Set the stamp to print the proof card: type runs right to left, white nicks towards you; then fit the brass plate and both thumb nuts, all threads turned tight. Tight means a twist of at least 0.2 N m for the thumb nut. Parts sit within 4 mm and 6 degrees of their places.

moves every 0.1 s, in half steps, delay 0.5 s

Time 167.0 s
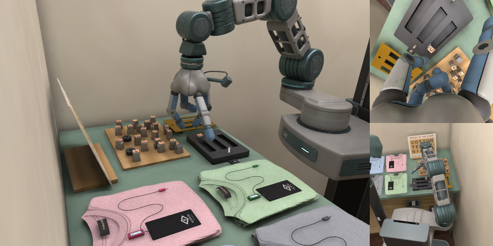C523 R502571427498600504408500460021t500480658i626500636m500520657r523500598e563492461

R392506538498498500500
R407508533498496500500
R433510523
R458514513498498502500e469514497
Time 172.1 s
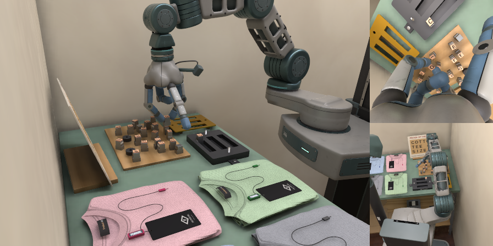C523 R492568429507600504411508455012t500485658i626500636m500516658r523500598e550489460

R505520497
R500520500500500498500
R498520500
R498516500
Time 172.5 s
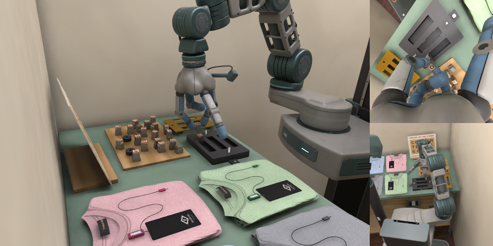C523 R512569421510599506411511456012t500485658i626500636m500516658r523500598e560485459

R500512500
hold
R500502500
R496500499
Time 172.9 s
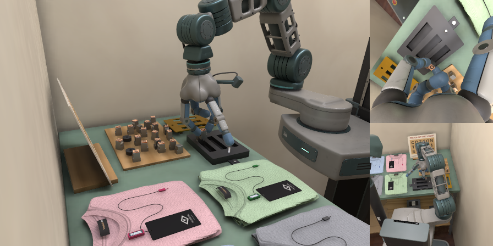C523 R514573419512599506411513456012t500485658i626500636m500516658r523500598e560485458

R493500497
R495500497
R497500497498500502500
R502502500496500509500
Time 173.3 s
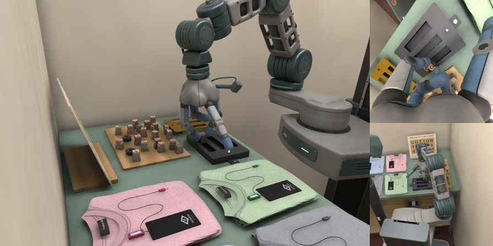C523 R514576419512599506411513456012t500485658i626500636m500516658r523500598e559486458

R507504505494500518500
R508508507496500519500
R506508507503500516500
R501510504506500509500
